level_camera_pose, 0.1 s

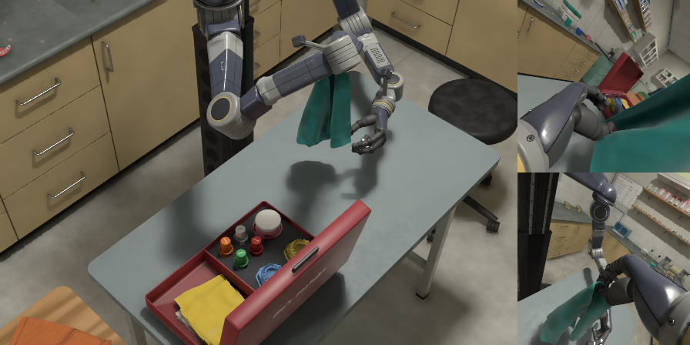R 188 1141 1399, -7 95 31, 30 -28 91, 0, tips 16 43 122, 24 57 125, 6 55 124, -10 43 56, -22 42 51. L 255 1379 1358, -87 17 -46, -47 0 88, 30, tips 15 -24 124, 24 -69 126, 7 -69 125, -10 -40 66, -22 -39 60. Base. Camera 2353, 0 74 67, 100 0 0
R547785600493595531530472591000t500500500i500500500m500500500r500500500l500500500 L564845590413517454453500588030t500500500i500500500m500500500r500500500l500500500 B500500500

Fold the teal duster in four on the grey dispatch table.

Rt501513494i498490496m499492496r499500500l501499501 L564845590413517454453500588029i500501500m500501500r500499500
